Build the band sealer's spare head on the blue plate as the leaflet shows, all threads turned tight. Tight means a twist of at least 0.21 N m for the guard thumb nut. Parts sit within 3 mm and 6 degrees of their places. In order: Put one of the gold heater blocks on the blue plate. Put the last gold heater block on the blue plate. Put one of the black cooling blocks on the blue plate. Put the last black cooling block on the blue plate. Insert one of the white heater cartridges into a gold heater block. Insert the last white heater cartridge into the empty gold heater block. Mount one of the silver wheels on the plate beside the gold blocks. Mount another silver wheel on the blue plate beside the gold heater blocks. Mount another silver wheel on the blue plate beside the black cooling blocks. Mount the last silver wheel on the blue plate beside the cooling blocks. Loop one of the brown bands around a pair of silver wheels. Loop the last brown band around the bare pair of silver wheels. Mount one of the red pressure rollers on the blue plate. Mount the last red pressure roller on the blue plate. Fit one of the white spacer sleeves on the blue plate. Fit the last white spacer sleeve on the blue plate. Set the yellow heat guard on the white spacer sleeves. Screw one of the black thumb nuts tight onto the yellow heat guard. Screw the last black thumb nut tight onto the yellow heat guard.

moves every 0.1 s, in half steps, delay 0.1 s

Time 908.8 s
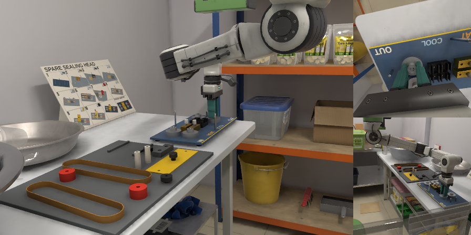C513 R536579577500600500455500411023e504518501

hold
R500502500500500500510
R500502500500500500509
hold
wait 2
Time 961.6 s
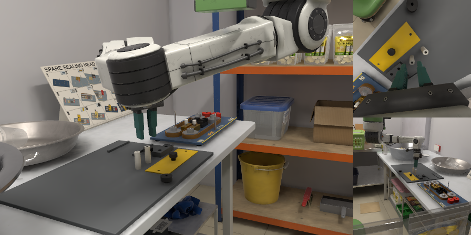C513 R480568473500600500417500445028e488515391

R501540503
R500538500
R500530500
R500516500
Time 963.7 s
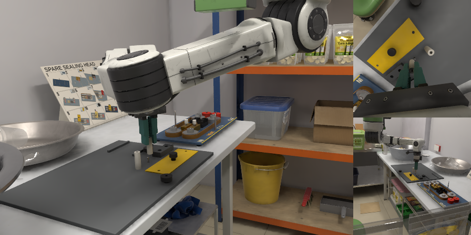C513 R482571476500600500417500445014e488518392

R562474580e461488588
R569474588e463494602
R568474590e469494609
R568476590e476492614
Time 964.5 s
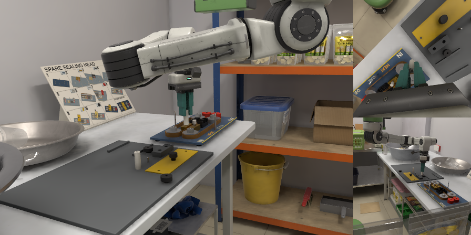C513 R510560513500600500417500445014e475514436

R568478590e516470617
R570482591e525484615
R569486588e535488612
R564492584e537492598
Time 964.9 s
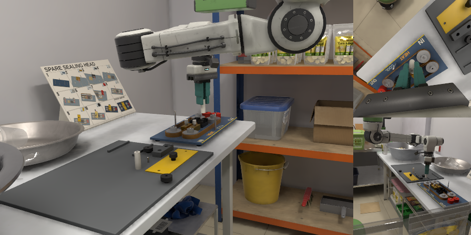C513 R525556533500600500417500445014e478506463

R556500574e536496580
R536514548
R517526522
R506520507
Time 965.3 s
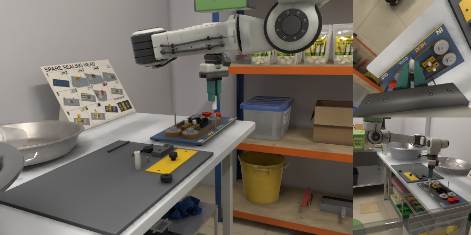C513 R535557546500600500417500445014e486505480

hold
hold
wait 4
R500500500
R499504502
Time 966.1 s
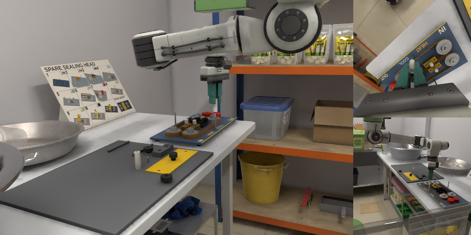C513 R535559547500600500417500445014e486507481

R499506502
R500508500
R500510500
R500510500
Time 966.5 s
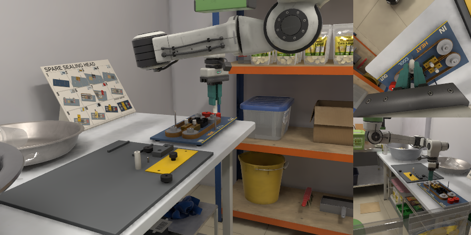C513 R535561547500600500417500445014e486508481

R500510500
R500510500
R500508500
hold
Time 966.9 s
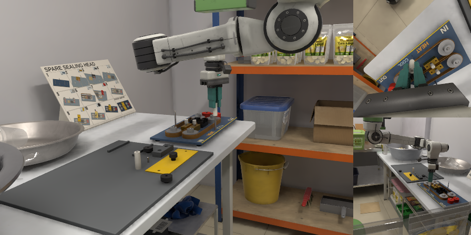C513 R535563547500600500417500445014e486509481

hold
hold
R501516498
R501534498
R500544500
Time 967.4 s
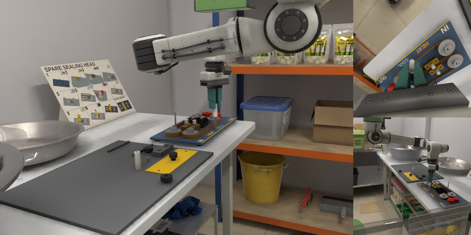C513 R535565547500600500417500445014e486510481

R500544500e502520496
R500542500e502516496
R500534500
R500518500
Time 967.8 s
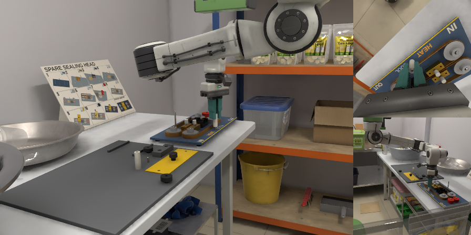C513 R535574547500600500417500445014e487515480

hold
R500500500
hold
R500500500500500500510
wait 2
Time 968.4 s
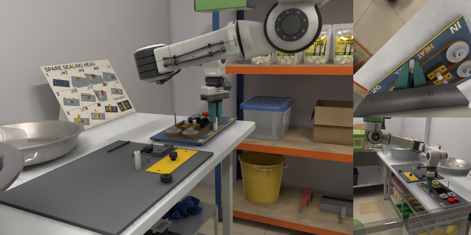C513 R535576547500600500417500445014e487516480

hold
hold
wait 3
R500478500
R497456497
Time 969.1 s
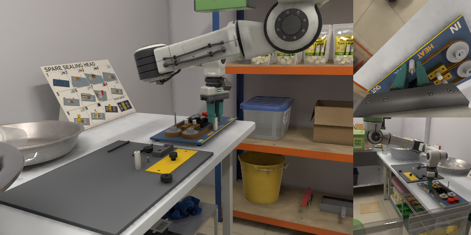C513 R535577547500600500417500445024e487516480

R483438478
R469432456
R450442429e461466427
R435458412500500500504e456472399
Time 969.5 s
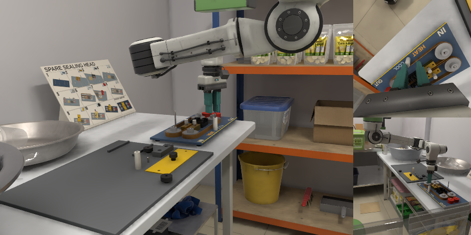C513 R532565542500600500417500445024e484511475

R427474400e461488381
R426484397e471494375
R425492399e479496370
R424498398e490498365
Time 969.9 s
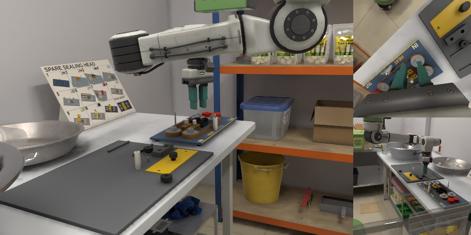C513 R517558522500600501417500445028e476507450

R424502396
R426506397
R427510400
R425510399e532500379
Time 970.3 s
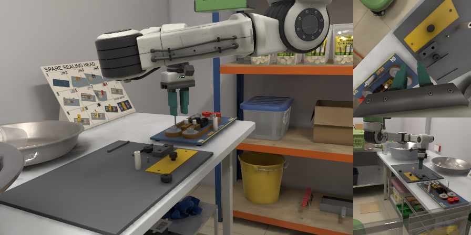C513 R501558499500600501417500445028e476508421

R426512397e540498380
R425514399e545496393
R429514405
R437516413
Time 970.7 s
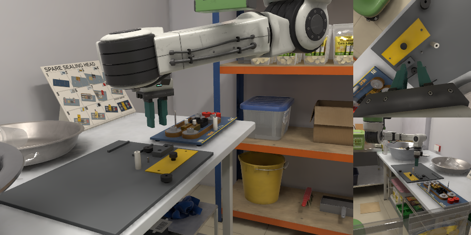C513 R485561477500600501417500445028e485508394

R456520436
R471518462
R485510483
R496504494
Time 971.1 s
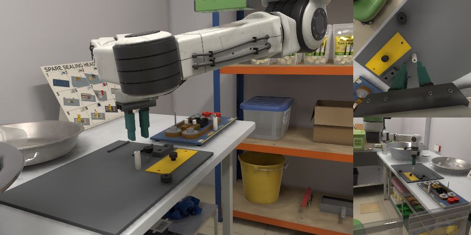C513 R475565462500600500417500445028e493510382

hold
hold
hold
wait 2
R500514500
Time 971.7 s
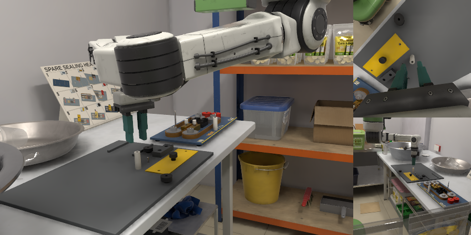C513 R474566462500600500417500445028e493511381

R500532500
R500540500e503514499
R500540500e504518502
R500536500e504520502
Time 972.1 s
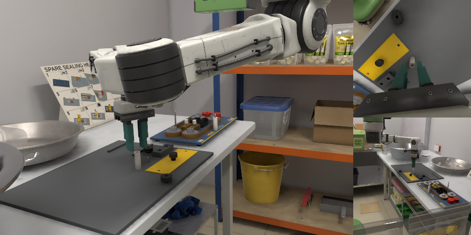C513 R474572462500600500417500445028e493513381

R500530500
R500518500
hold
hold
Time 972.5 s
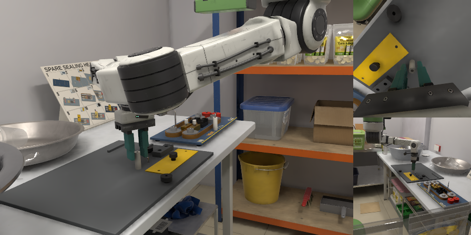C513 R474578462500600500417500445028e494517382

R500498500500500500479
hold
hold
hold
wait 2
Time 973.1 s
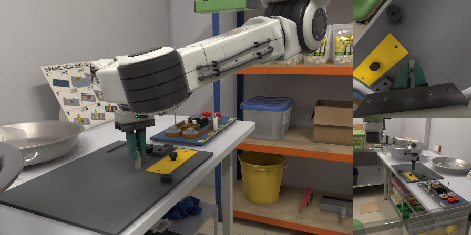C513 R474578462500600500417500445015e494517382

hold
hold
R502480501
R502460505
R509458534
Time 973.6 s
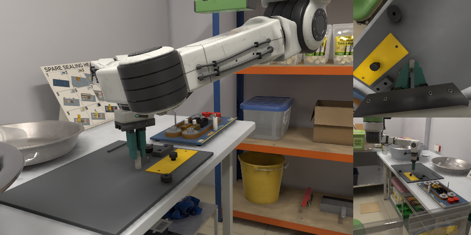C513 R474576462500600500417500445014e494516382

R518466571
R525472600e446484588
R528474614
R529476621
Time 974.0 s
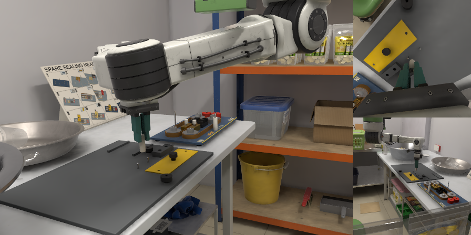C513 R477568475500600500417500445014e486512393

R530476624
R530474624e468484628
R531474622e477482625
R531476622e487482627
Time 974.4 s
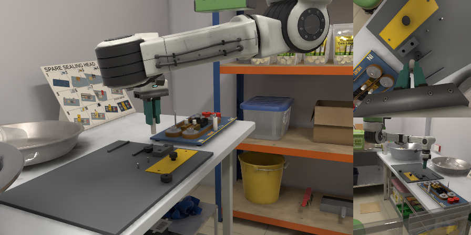C513 R483563502500600500417500445014e476510420

R531478622e497484625
R530476624e507482627
R530478624e517484624
R528482623e526484619
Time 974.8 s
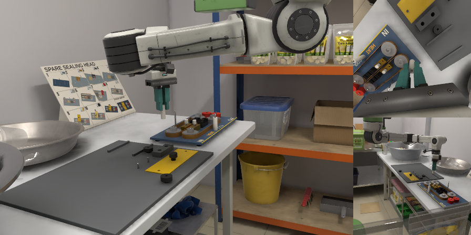C513 R489558529500600500417500445014e475506448

R529484621e534480619
R529492616
R525500604
R515514572
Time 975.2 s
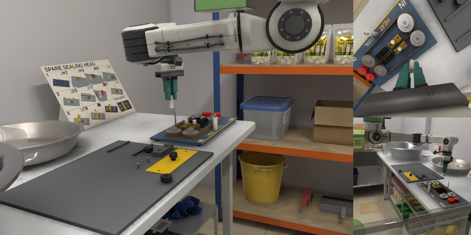C513 R496555555500600499417500445014e482503474

R506526537
R499520513
R499508502
hold
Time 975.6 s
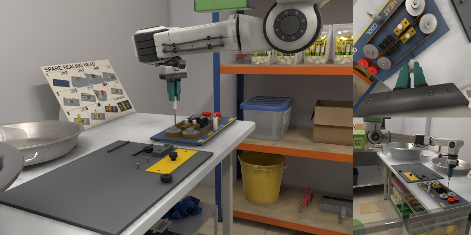C513 R498559565500600500417500445014e487504484

hold
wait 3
R500500500
R499502502
R501506503
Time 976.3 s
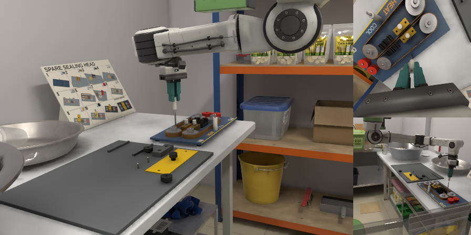C513 R498559565500600500417500445014e487505484

R502510501
R500510500
R498510499
R500510500
